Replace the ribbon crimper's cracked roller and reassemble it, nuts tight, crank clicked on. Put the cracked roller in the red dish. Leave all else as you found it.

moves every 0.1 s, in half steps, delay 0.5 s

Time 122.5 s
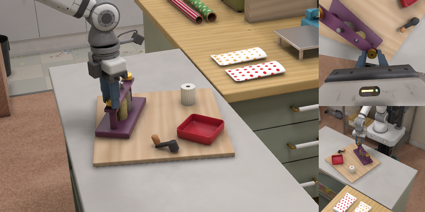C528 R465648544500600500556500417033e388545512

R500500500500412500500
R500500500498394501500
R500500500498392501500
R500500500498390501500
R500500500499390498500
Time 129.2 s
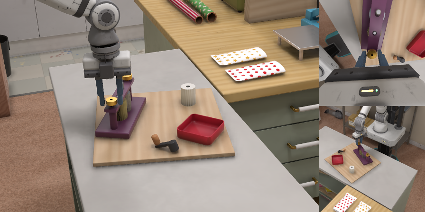C528 R465647544500600500600500493034e388545512

hold
R500500500500500500491
hold
hold
hold
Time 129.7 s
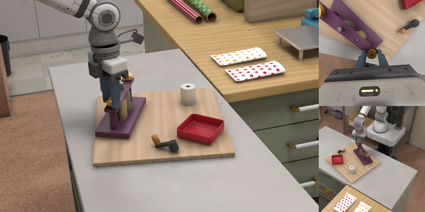C528 R465647544500600500557500418034e388545512

hold
hold
R500500500500492500494
R500500500500454500500
R500500500500412500500
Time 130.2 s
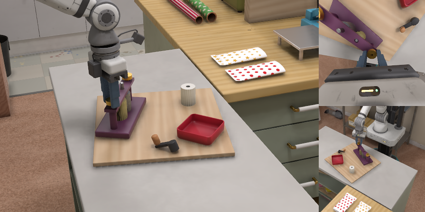C528 R465647544500600500556500417028e388545512

R500500500498394501500
R500500500498390499500
R500498500498390499500
R500498500500390500500
R500498500500388500500
R500500500498388499500
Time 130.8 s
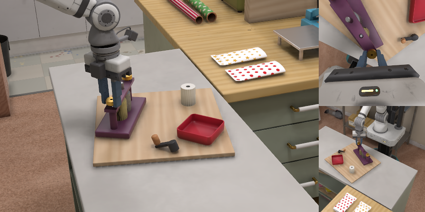C528 R465647544500600500581500441028e388545512

R498500501498390499500
R498498501500390500500
R498498501500390500500
R498496501498390501500
R498494501498390501500
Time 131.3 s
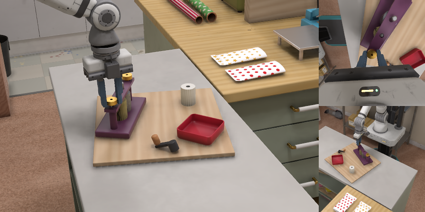C528 R466647544500600500587500549028e388545512

R498494501498398501500
R498494499500436500500
R498494499500476500500
hold
hold
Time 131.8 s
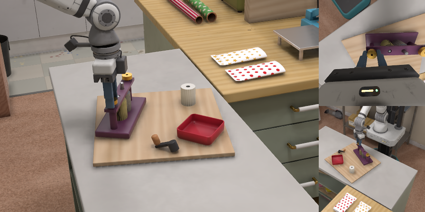C528 R466647544500600500502500600028e388545512

R498494499498456501500
R498494499498410499500
R499494498499392498500
R500498500498390501500
R500500500498390501500
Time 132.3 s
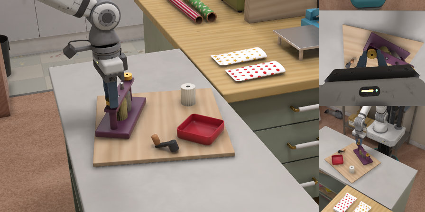C528 R466647544500600500463500593028e388545512

R500500500498392501500
R499500498498392501500
R500500500500390500500
R498498499500390500500
R498498499499390498500
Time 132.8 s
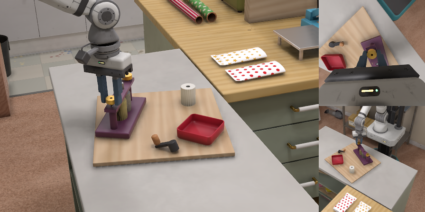C528 R466646544500600500406500534028e388545512

R500500500498390499500
R500500500498390501500
R500500500498390501500
R500498500500398500500
R500498500500436500500
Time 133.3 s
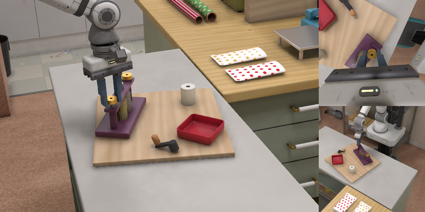C528 R465646544500600500423500437028e388545512

hold
hold
hold
R500490500500508500500
R499482498500518500500
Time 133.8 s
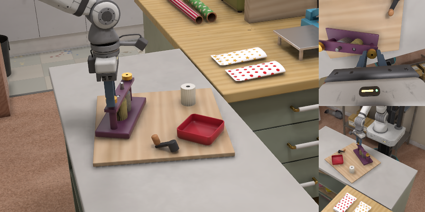C528 R465646544500600500509500400028e388545512

R502484493500526500500
R507494488500532500500
R511498480500536500500
R516500473500536500500
R520500466500536500500
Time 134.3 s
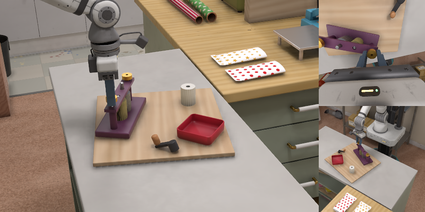C528 R466645544500600500508500400028e388545512

R523502461500536500500
R522508459499534498500
R522520459499534498500
R525546460500536500500
R523568463500536500500
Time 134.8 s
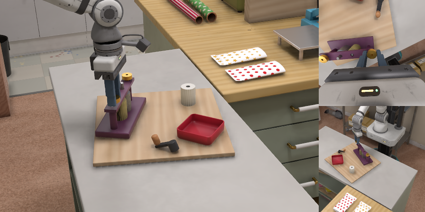C528 R468644538500600500477500403028e388545510

R519580468500536500500
R514576476499534498500
R510560485499528498500
R506540490500520500500
R501522496500510500500
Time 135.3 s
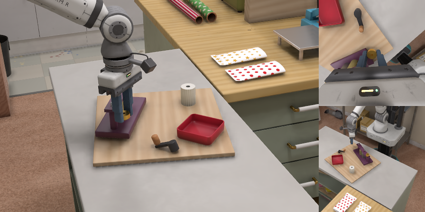C528 R475651527500600500446500416028e394546508

R499512498
R500504500
hold
R500500500
hold
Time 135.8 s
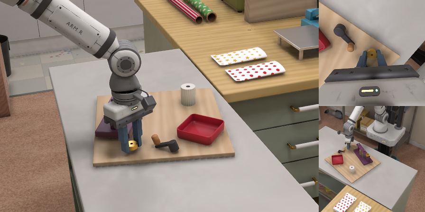C528 R477668522500600500426500433028e404551508

R500500500500500500512
hold
hold
hold
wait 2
R498486501500508500500
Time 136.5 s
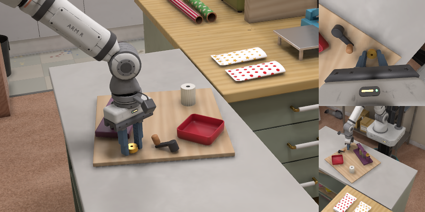C528 R478669522500600500426500433035e405552509

R499470502502518499503
R497446511502526499500
R498428523500532500500
R495420543500532500500
R492422558500532500500
R492428570501534502500
R494438578501534502500
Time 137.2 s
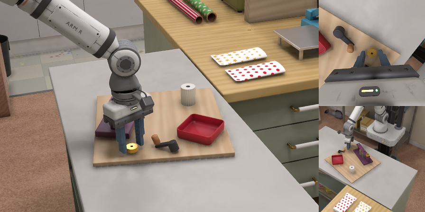C528 R477666522500600500422500438040e403551508

R492460581502534499500
R490482581502534499500
R491494583501534502500
R493498583501534502500
R493500583502534499500
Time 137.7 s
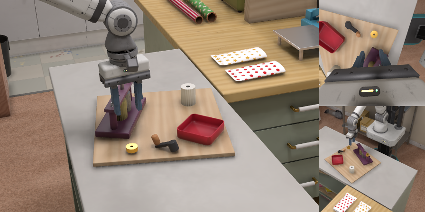C528 R476645535500600500407500464043e395547511

R492500581502536499500
R493500583502536499500
R492500579502534499500
R492500564502534499500
R496500547501534502500
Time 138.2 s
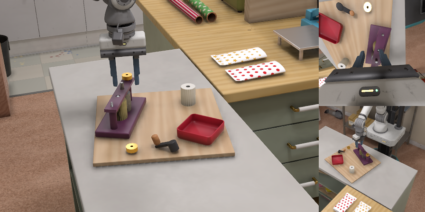C528 R474640558500600499400500496043e395549518

R498508525501528502500
R501514510502520499500
R498510501
R500504500500502500500
hold
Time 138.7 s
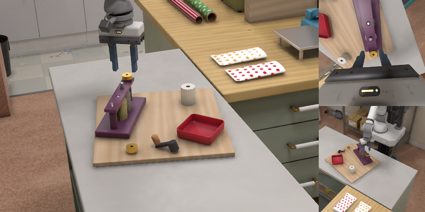C528 R472640579501600500404501529043e398552528

R500500500
R498502499
R500512500
R502522501500498500500
R504528501500496500500
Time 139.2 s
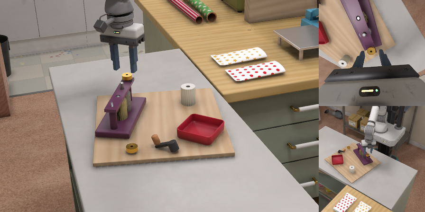C528 R472642582500600500410500543043e400554530

R504526499500496500500
R501514498
R500504500
hold
R500500500500500500481
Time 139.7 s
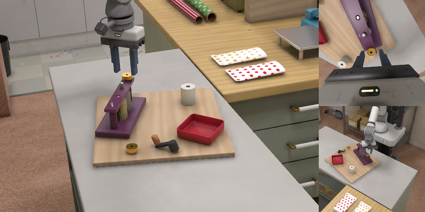C528 R472645582500600500410500543043e401554531

hold
hold
hold
hold
hold
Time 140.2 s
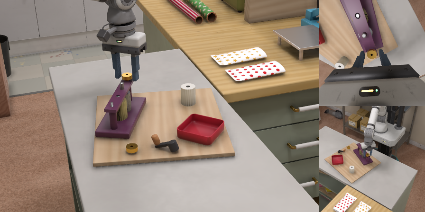C528 R473648582500600500409500541043e402555531

hold
R500500500500500500495
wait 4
R500500500500456500500
R500500500499412498500
R500498500499396498500
R500498500499396498500
R500498500500396500500
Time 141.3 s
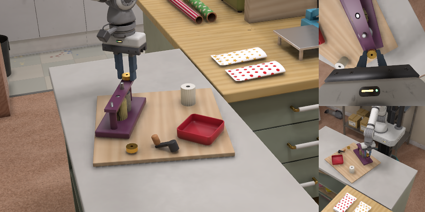C528 R473648582500600500409500541028e402555531

R500498500498396499500
R500498500498396499500
R500498500500396500500
R500500500500396500500
R500500500500396500500
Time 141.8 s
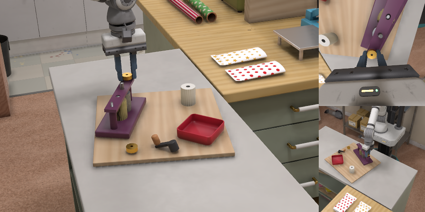C528 R473648582500600500404500471028e402555531

R500500500499396498500
R500500500499404498500
R500500500500440500500
hold
hold
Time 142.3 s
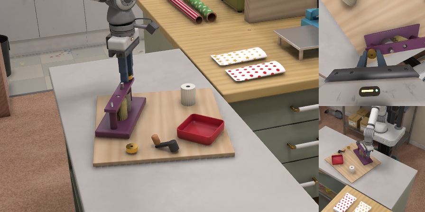C528 R473648582500600500480500402027e402555531

R500500500500500500500
R500500500500500500510
R500500500500500500507
hold
hold
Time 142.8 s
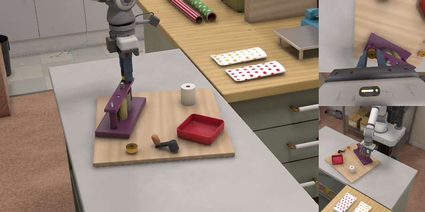C528 R473648582500600500535500406027e402555531

R500498500500508500500
R500498500500546500500
R500500500500586500500
R500500500500606500500
R500500500501610502500
R500500500502610501500
R500500500502610499500
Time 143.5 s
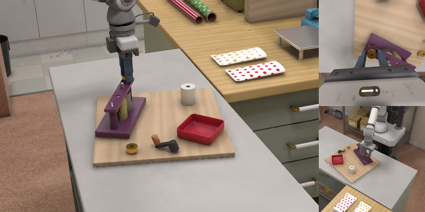C528 R473648582500600500535500406034e402555531

R498498499500610500500
R498498501501610502500
R500500500501610502500
R502500499500610500500
R500500500502610499500
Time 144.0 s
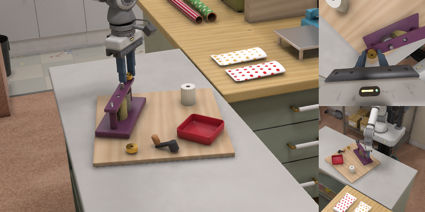C528 R473648582500600500444500417034e402555531

R498500501502610499500
R499500498501610502500
R500500500501610502500
R500500500502610499500
R500498500502610499500
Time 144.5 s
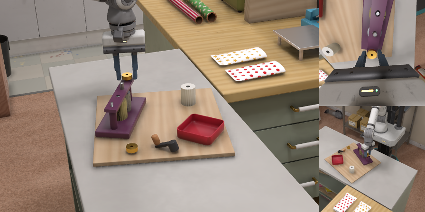C528 R473648582500600500400500507034e402555531

R500498500501610502500
R500500500501610502500
R500500500502610499500
R500500500502610499500
R500500500500610500500
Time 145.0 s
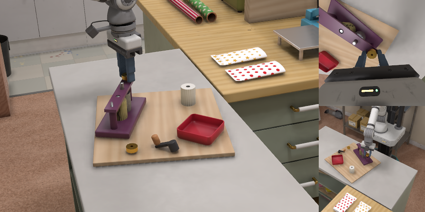C528 R473648582500600500455500589034e402555531

R500500500500610500500
R498498501502610499500
R498498499502610499500
R500500500502610501500
R500500500502610501500
